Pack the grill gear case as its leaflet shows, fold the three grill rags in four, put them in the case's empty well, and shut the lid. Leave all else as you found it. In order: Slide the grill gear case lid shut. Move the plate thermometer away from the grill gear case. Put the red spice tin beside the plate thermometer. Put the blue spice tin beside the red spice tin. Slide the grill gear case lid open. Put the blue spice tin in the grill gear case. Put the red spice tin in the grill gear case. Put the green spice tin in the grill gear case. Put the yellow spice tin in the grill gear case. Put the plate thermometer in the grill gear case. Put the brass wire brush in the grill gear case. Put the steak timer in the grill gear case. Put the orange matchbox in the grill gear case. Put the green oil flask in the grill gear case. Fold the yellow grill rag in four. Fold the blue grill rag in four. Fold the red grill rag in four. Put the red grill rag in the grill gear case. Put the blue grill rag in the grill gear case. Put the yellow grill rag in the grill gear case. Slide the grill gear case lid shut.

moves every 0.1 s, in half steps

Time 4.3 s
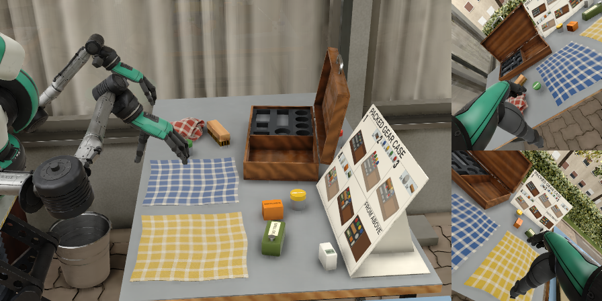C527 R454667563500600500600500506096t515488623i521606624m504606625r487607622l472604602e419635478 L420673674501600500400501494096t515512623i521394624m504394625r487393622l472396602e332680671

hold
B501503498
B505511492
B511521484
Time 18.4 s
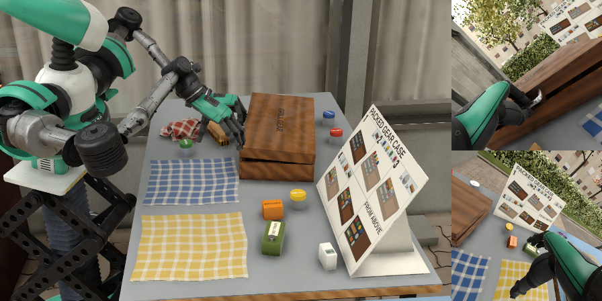C527 R490667584500600500596500471096t515488623i521606624m504606625r487607622l472604602e429635517 L505699683545589495411545509000t515456624i523449625m506452623r490457556l478458551e408625738

hold
L500500500m499506497
L500506500
L498510499
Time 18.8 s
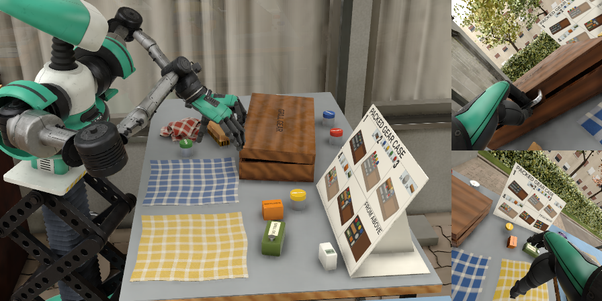C527 R490667584500600500596500471096t515488623i521606624m504606625r487607622l472604602e429635517 L505700683545589495411545509000t516456624i524449625m505452623r490457556l478458551e408625739

L498510499
L500508500
L498510499
L498510499
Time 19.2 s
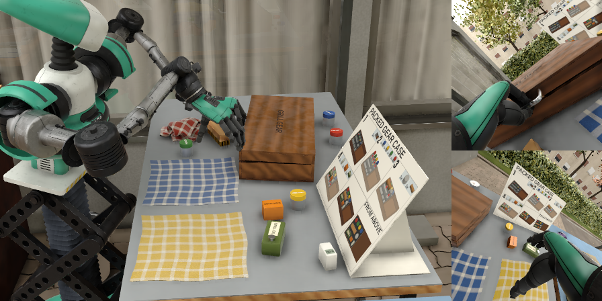C527 R490667584500600500596500471096t515488623i521606624m504606625r487607622l472604602e429635516 L505702683545589495411545509000t516456624i524449625m505452623r490457556l478458551e409627739

L498510499
L498508499
L498510499
L498508499
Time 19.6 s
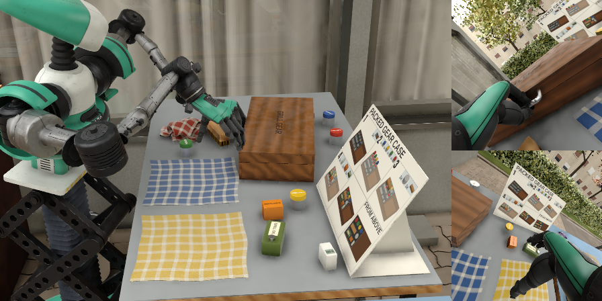C527 R490667584500600500596500471096t515488623i521606624m504606625r487607622l472604602e429635517 L504704683545589495411546509000t516455623i524449625m505452623r490457556l478458551e410628739

Li497511495
hold
L500494500
hold
L500494500
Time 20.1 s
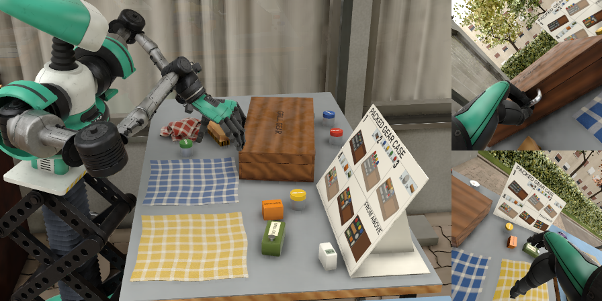C527 R491667584500600500596501471096t515488623i521606624m504606625r487607622l472604602e429635516 L504704683545589495411545509000t516455623i524449625m505452623r490457556l478458551e410627739

hold
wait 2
L497502501t501489495i498507497m500504498
L493502502t500498500i500501500m500501500
L491500501t500501500i500499500m500499500
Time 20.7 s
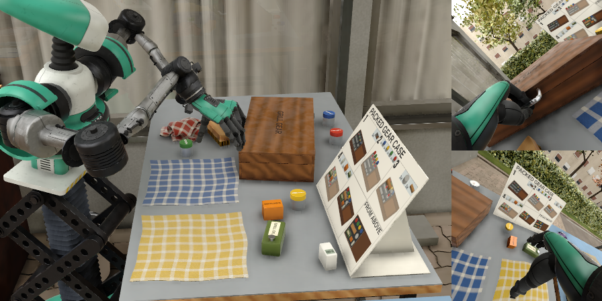C527 R491667584500600500596500471096t515488623i521606624m504606625r487607622l472604602e429635516 L504704683545589495411545509000t516456624i525448626m505452623r490457556l478458551e410627739

hold
L492498499t500500499i499501499m500499499
L491494501t499501500i499500499m500499500
L489486500t499506500i500495499m500493501r500501501l500501501
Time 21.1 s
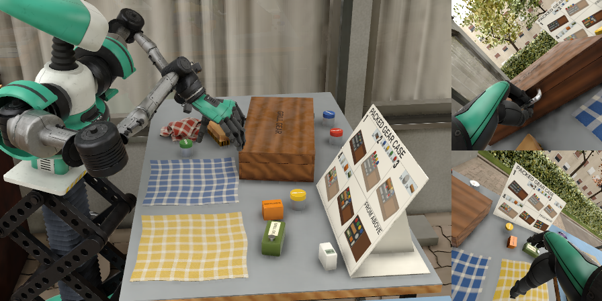C527 R491667584499600500596501471096t515488623i521606624m504606625r487607622l472604602e429635516 L503704683545589495411545509000t516457624i525445626m505450623r490457556l478458551e409627739

L487478500t499504500i499498499m500496501r500501502
L485472501t499509500i499493499m500490501r501503504l501503503
L484464503500498500500t500504500i499498499m501496500r500501506l501502505
L490454505500496504500t500509500i498494498m501491499r500501504l500500504
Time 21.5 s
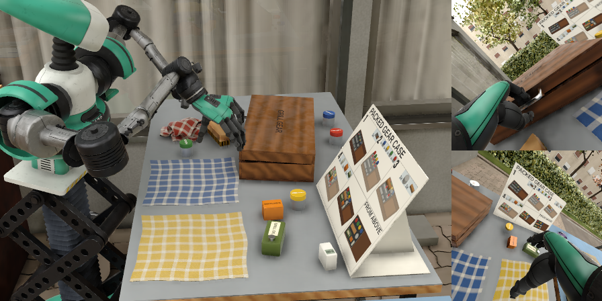C527 R491667584499600500596501471096t515488623i521606624m504606625r487607622l472604602e429635516 L501699684545589496411545508014t515465624i524435626m506437626r490460560l478461554e405623738

L498446506500494511500t500505501i498499499m501496499l500500503
L509438512500490517500t500509501i498496498m500492498r500500502
L518432515501486520500t500505501m500496498l501500502
L530442522501484522500t500509500i501493501m500493500r500500502
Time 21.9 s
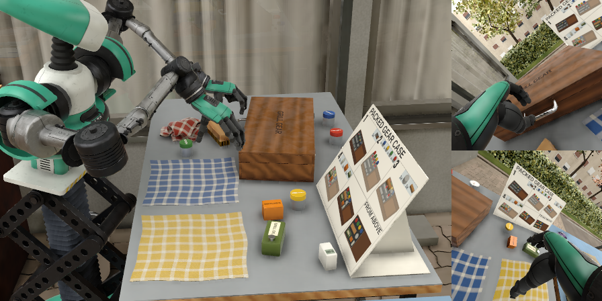C527 R490667584500600500596500471096t515488623i521606624m504606625r487607622l472604602e429635517 L502688686535594499407535502028t515473625i522431624m507429625r490459563l478461557e403614736

L541456528499482521500t500505500i501498502m500500501r500500502l501500502
L548470537498478518500t500509500i501495501m500496501r500500502
L551476540498476516500t500503500i501499500m500499500
L548482539499476515500t500508500i500493500m500493500r500500501l500500501
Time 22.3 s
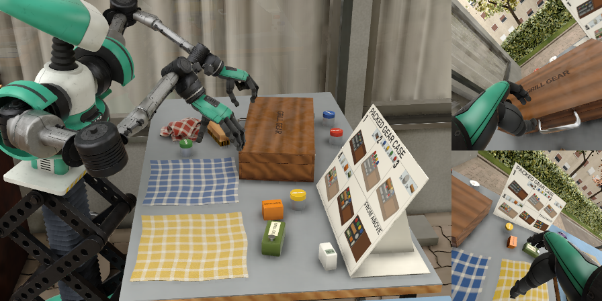C527 R491667584500600500596500471096t515488623i521606624m504606625r487607622l472604602e429635517 L511681693522597502403522488041t515481625i524426625m507425625r490459565l479461559e409611734

L541486534498480512500t500501500i500499500m500499500
L529490526498486510500t500506500i500494500m500494500
L519492518500490506500t500508500i500492500m500493500
L509496510
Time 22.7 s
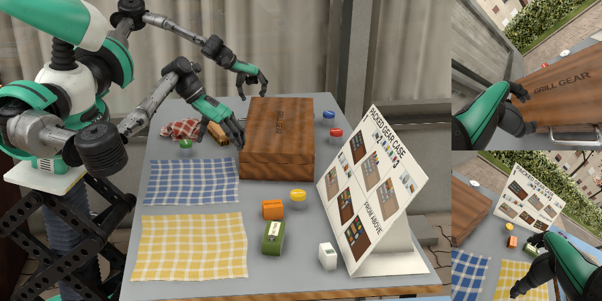C527 R491667584500600500596500471096t515488623i521606624m504606625r487607622l472604602e429635517 L517679699514599503404515477052t515486625i524420625m507419625r490459566l479461560e415615735

L503498503500498500500
hold
hold
B500500499
B498502493
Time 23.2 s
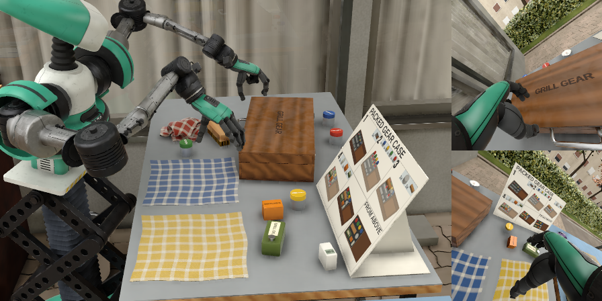C527 R490667584500600500596500471096t515488623i521606624m504606625r487607622l472604602e429635516 L518678699514599503404514476062t515491625i524415625m507415625r490459566l479461560e416616735

B495506481
B492510467
L499498504 B489514453
B486518442
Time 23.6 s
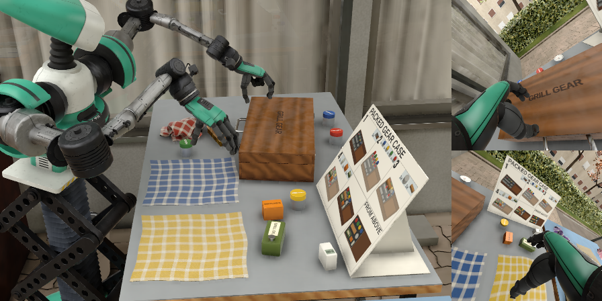C527 R486667579500600500593501463096t515488623i521606624m504606625r487607622l472604602e418635517 L523678691514599502402515484062t515491625i524415625m507415625r490459566l479461560e424616735

B484521433
B483522426
B482524421
B482524420
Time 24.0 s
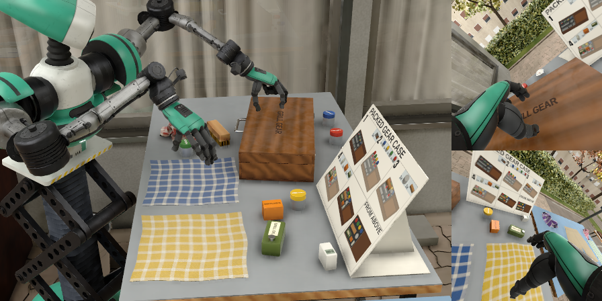C527 R472667567500600500584500445096t515488623i521606624m504606625r487607622l472604602e393635520 L531678670515599499401515504062t515491625i524415625m507415625r490459566l479461560e443616733

B482524423
B483522428
B484520435
B487517444
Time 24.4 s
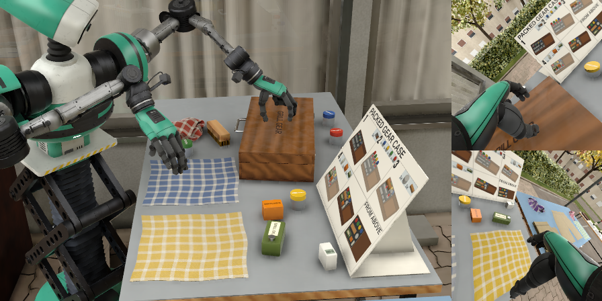C527 R456667560500600500571500429096t515488623i521606624m504606625r487607622l472604602e369635529 L535678647514599496404515525062t515491625i524415625m507415625r490459566l479461560e462616727

B490513456
B493509470
B496504485
hold
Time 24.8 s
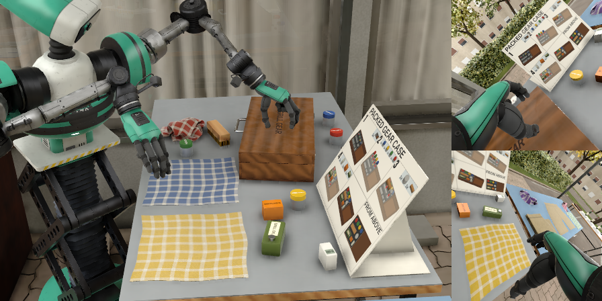C527 R448667557500600500564500423096t515488623i521606624m504606625r487607622l472604602e359635535 L535678637514599495407514534062t515491625i524415625m507415625r490459566l479461560e470616723

hold
hold
hold
hold
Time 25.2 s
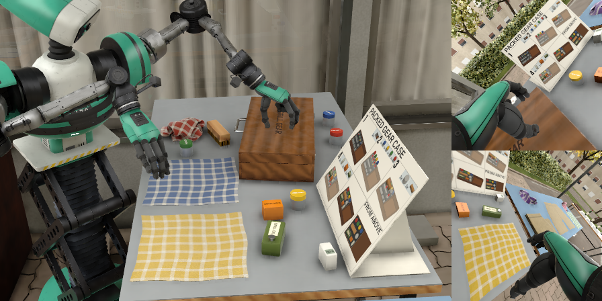C527 R448667557500600500563500423096t515488623i521606624m504606625r487607622l472604602e359635535 L535678636514599495407515534062t515491625i524415625m507415625r490459566l479461560e470616723

L515500506500498500500t500501500m500499500
L531502509500496500500i500499500
L551504517501492503500
L566506522501490503500t500502500i500498500m500498500
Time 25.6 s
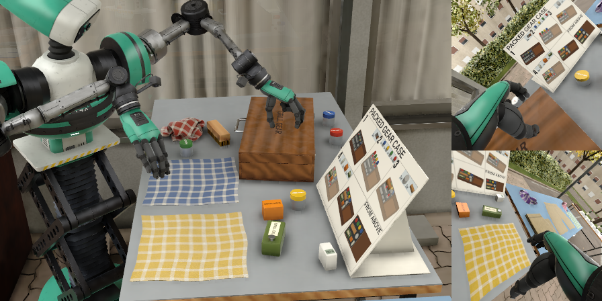C527 R448667557500600500564500423096t515488623i521606624m504606625r487607622l472604602e359635535 L540679638513599496406514531063t515492625i524414626m507414625r490459566l479461560e471618723

L584506527501488503500i500499500
L595506531499486502500i500498500
L603506534499484502500i500499500
L605506534502484501500t500502500i500498500m500498500
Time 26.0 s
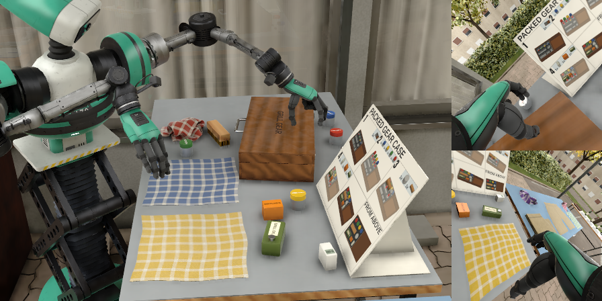C527 R448667557500600500564500423096t515488623i521606624m504606625r487607622l472604602e359635535 L559680644511599497403511522066t515494625i524412626m507413625r490459566l479461560e478629719

L601508533502484501500i500499500
L595512533501484503500i500498500
L586516527501486503500i500499500
L575522521502490501500t500502500i500498500m499498500
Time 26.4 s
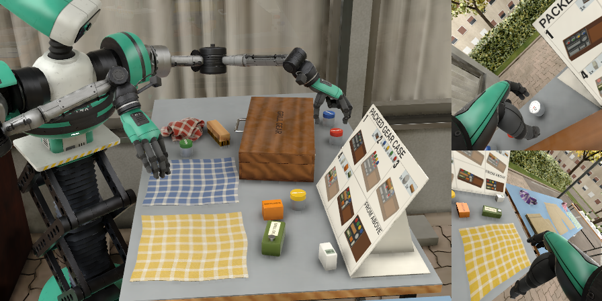C527 R448667557500600500564500423096t515488623i521606624m504606625r487607622l472604602e359635535 L579683651508600498401508512069t515495625i524411626m507411625r490459566l479461560e484653707

L563534515503492499500i500499500
L551544512i500499500
L541552509501496496500i500499500m500499500
L531554507t500501500
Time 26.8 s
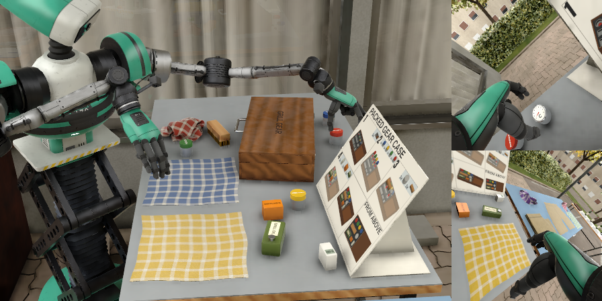C527 R448667557500600500564500423096t515488623i521606624m504606625r487607622l472604602e359635535 L590692654507600499401507508072t515497625i524410626m506409625r490459566l479461560e487658696

L522544504
L516528502
L508512501
hold
